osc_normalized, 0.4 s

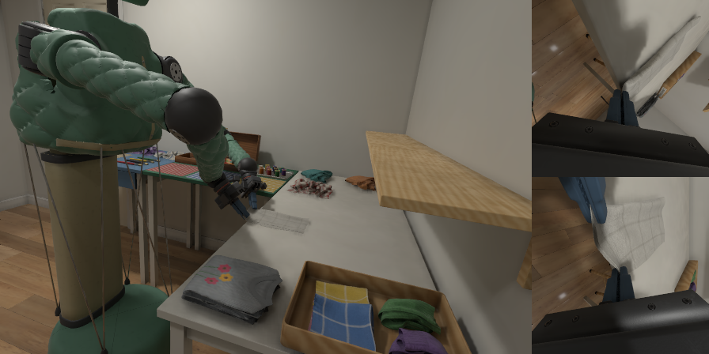R 568 84 797, 72 1 -69, 69 -7 72, 2. L 566 179 797, 44 -64 -63, 58 -34 74, 2. Base. Camera 931 -849 1213, -29 92 -25, 94 32 8

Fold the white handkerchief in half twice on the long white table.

[-0.004, 0.000, -0.006, 0.000, 0.000, 0.000, 0.99, 0.000, 0.004, -0.005, 0.000, 0.000, 0.000, 1.00, 0.000, 0.000, 0.000]
